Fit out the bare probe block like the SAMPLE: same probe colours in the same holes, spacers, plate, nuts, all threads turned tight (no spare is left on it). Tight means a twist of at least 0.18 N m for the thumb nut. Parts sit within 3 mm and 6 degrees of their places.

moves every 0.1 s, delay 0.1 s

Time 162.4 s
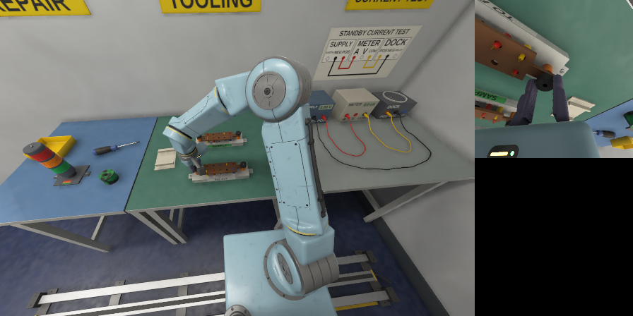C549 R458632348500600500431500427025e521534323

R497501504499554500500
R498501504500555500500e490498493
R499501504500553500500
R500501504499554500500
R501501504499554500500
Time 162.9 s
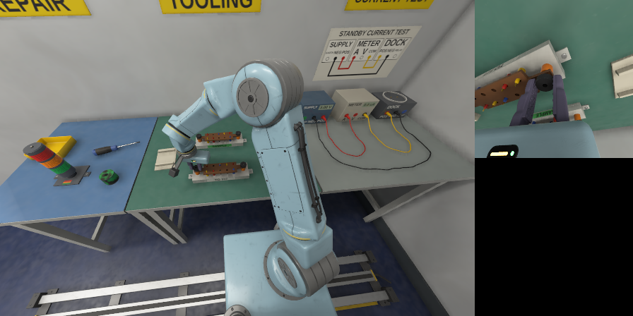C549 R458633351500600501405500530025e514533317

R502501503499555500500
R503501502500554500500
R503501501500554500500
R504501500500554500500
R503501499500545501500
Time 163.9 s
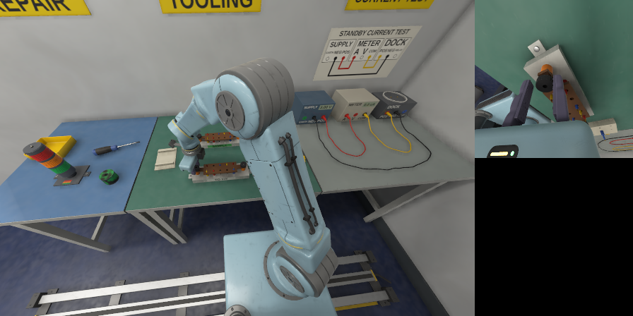C549 R461633353500600500518500598033e509532310

R500501499
R500501501499498500500
R499501502499488500500
R497501501500475500500
R495500499500461500500
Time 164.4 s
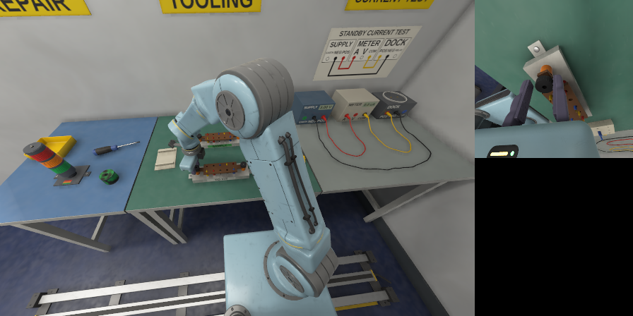C549 R461633354500600500507500600033e509532311

R493500499500450500500
R493500498500445500500
R494500496500445500500
R495500494500445500500
R496500494500444500500e510502511
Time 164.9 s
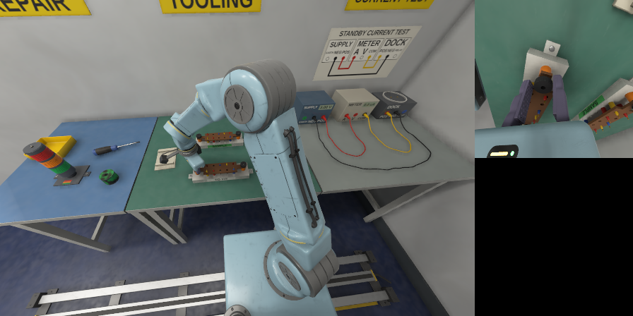C549 R458633353500600500430500571033e511533315

R498500493500445500500e511502511
R499500493500445500500e511502510
R500500492500445501500
R502500493500445500500
R504500494501444500500
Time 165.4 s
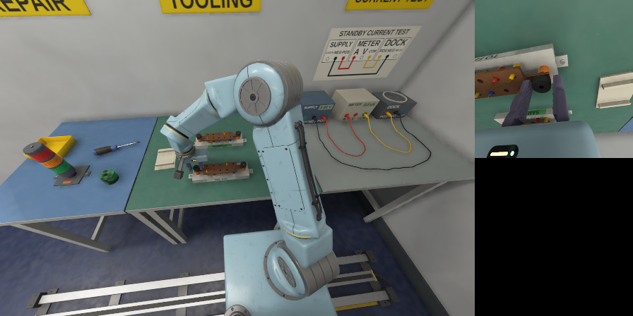C549 R456633349500600500403500474033e517534321

R505500494500444500500
R507500495500446500500
R507500497500445500500e515504512
R507500499500445500500e516505514
R507500500500445500500e516506513
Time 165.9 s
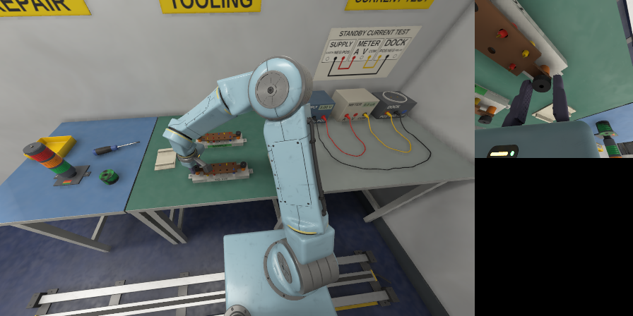C549 R459633346500600500475500403033e524536326

R507500501500445500500e515506513
R507500503500447500500e514507513
R506500504500448500500e515509515
R505500505500449500500e515512517
R504500506500450500500e513512516
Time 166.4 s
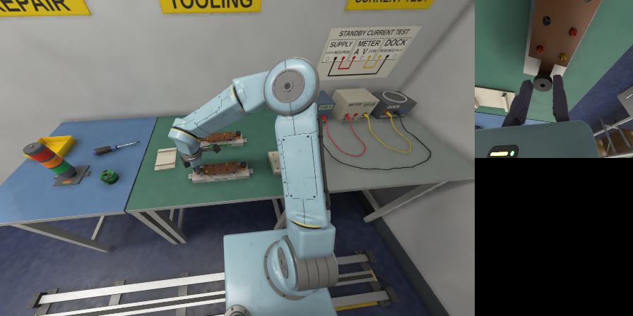C549 R463633347500600500575500434033e533541336

R503500506500450500500e511511514
R502500507500450500500
R500501507500450500500
R499500507500449500500e511522522
R498500506500451500500e515535532
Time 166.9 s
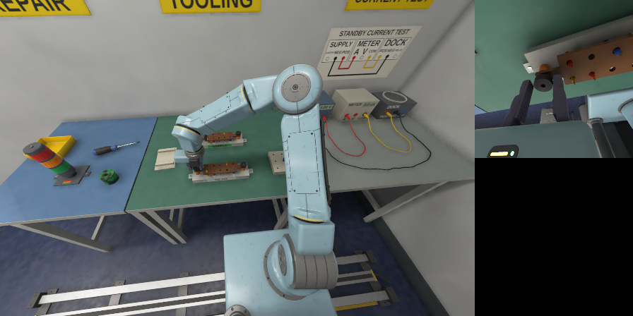C549 R464633350500600500599500514033e537546341

R498501507500453500500e512536530
R497500505500459500500e505524518
R497500503500468500500e500511508
R498500501500480500500
hold
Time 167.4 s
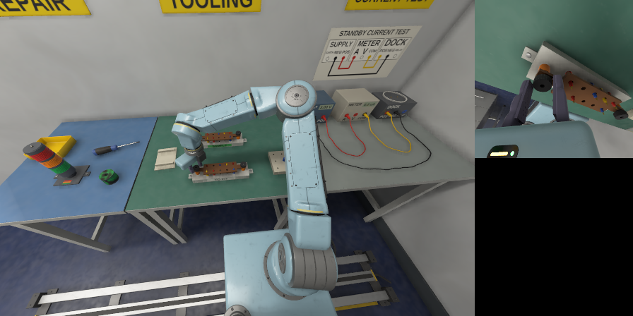C549 R463633353500600500559500581033e541559353

hold
R499500499500501500490
R498500497500503500500
R499501497500514500500
R502501497500528500500
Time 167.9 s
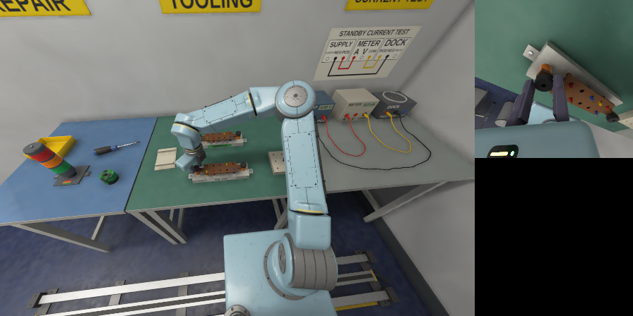C549 R462633353500600500555500584026e541559353

R502501496499540500496e494477482
R502501494499548499500e484459465
R501501493500553499500e476453455
R500501493500554500500e475461457
R499501493500552500500e482476470
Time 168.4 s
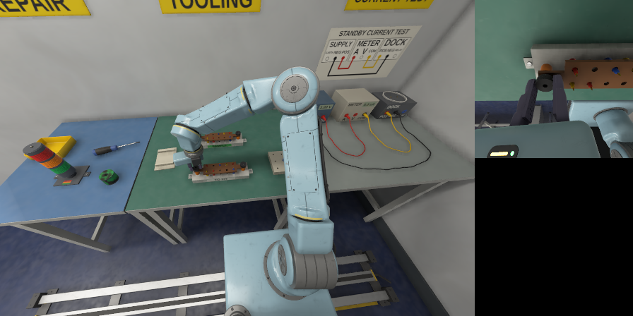C549 R463633350500600500599500512025e532541336

R498501494500552500500
R496501494500553500500
R495501494500554500500
R494501495500553500500
R494501496500553500500
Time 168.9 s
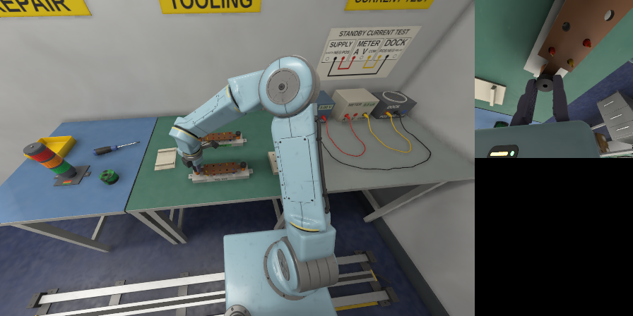C549 R463633348500600500571500430025e527536328

R493501497500553500500
R492501498499554500500
R492501499499555500500
R492501501500556500500
R493501502500556500500
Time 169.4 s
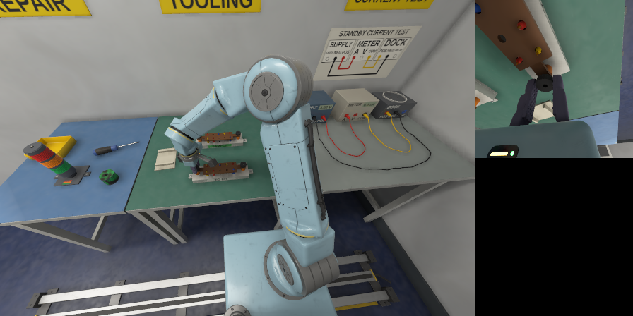C549 R460633347500600500478500403025e520533320

R494501503500555500500e489500493
R495501504500556500500
R496501505499556501500
R497501505500556501500
R498501505500556500500
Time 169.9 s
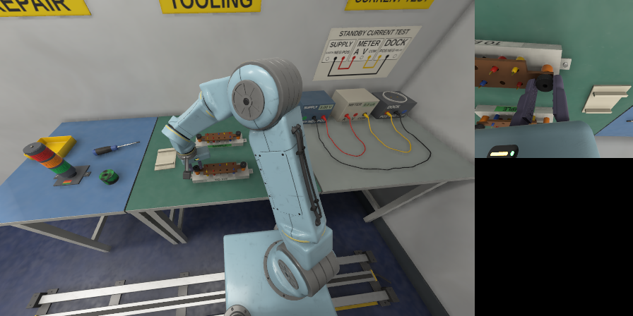C549 R458633349500600500404500471025e513532316

R499501505499556500500
R501501504499556500500
R502502504500556500500
R503502503500555500500
R504502502499555500500
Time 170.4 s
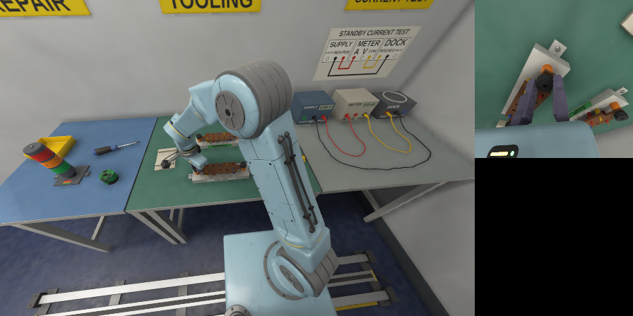C549 R458633352500600500428500569025e508532310

R504502501499556500500
R504502500500550500500
R503502499500538500500
R501502498500524500510
R500502498500511500508
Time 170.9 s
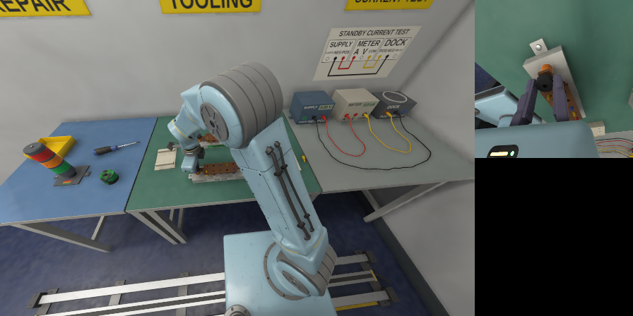C549 R461633353500600500516500599025e503532304

hold
R499501498
R499501499
R499501501
R499501502499491500500
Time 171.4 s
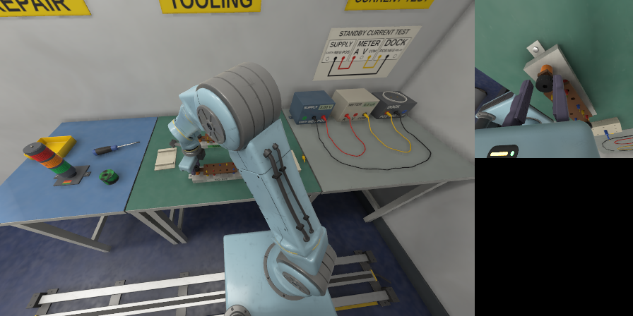C549 R461633353500600501522499598033e503532304

R498501501500478500500e506501509
R496501500500465500500
R494500499500453500500
R493500498500447500500
R493500496500444500500
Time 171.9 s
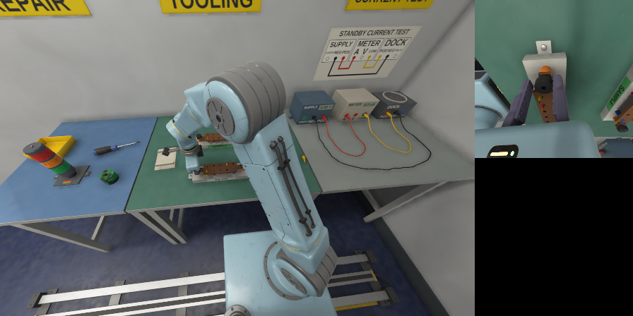C549 R459633353500600500454500589033e506532309

R494500495500444500500
R496500494500445500500
R497500494500446500500
R498500493500445500500
R500500493500445500500
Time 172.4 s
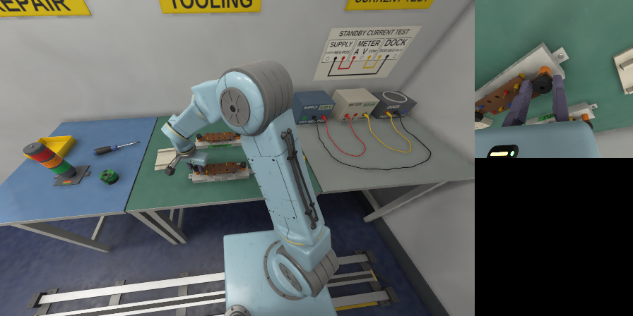C549 R456633350500600500401500515033e510533313

R502500493500445500500
R503500493500444500500
R504500493500444500500e515500510
R505500495500445501500
R507500496500445500500
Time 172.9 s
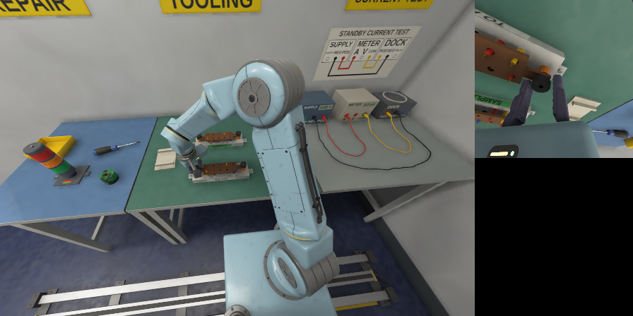C549 R458633347500600500438500422033e516533318

R508500497500444500500
R508500499500445500500
R508500501500446500500
R507500502500446500500
R506500504500447501500
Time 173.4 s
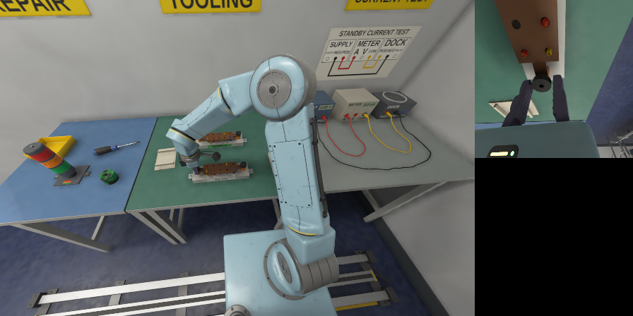C549 R462633346500600500536500407033e523534324

R505500505500448501500
R505500506500448500500e514509517
R503500506500448500500e513511518
R502500507500448500500e514514520
R501500507500448500500e516520525
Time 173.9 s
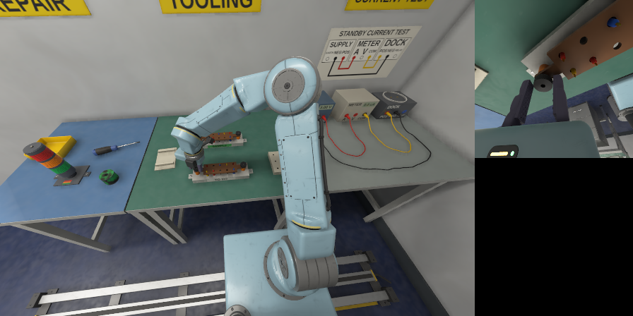C549 R464633349500600500598500480033e531538332

R500501508500449500500e520529534
R498500507500449500500e520538540
R497500507500450500500e517543539
R497500505500458500500e510535528
R497500504500468500500e503518513
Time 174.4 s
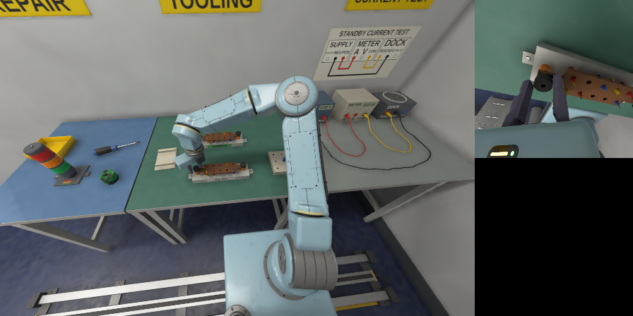C549 R463633353500600500573500568033e540555350

R498500501500482500500e499506504
R499501500500494500500
hold
hold
R499500498500500500490
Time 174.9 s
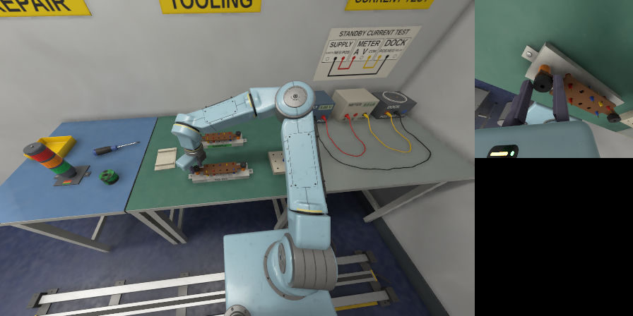C549 R463633353500600500556500583033e541560354

R499500497500503500500
R500500497500514500500
R502500497500527500500
R502500496500539500496e495480484
R502500495500547500500e487464470
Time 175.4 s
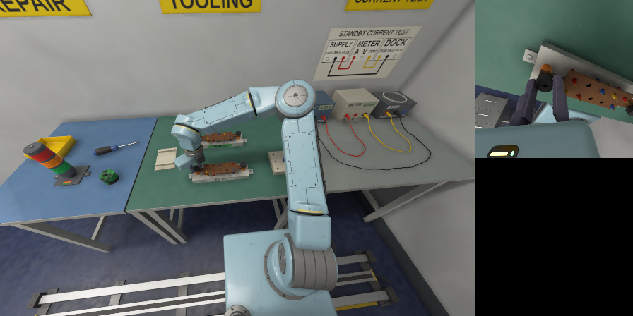C549 R463633351500600500582500557025e540556350

R501501494500551499500e480458461
R500501493500553500500e474459456
R499500493500555500500e472465456
R498500493500554500500e477477467
R496500494500552500500
